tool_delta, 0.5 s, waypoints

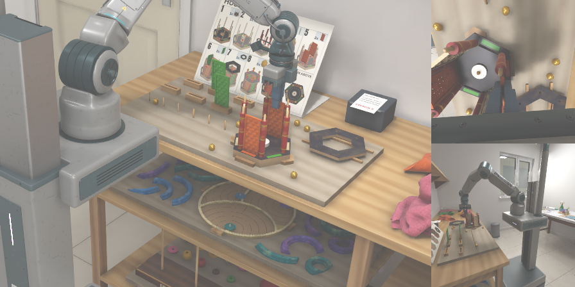R 213 880 1785, 0 100 0, 58 0 81, 4. Base. Camera 1027, 2 50 87, 100 -5 0

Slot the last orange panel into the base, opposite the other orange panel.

R500503504499500501496 B500500500
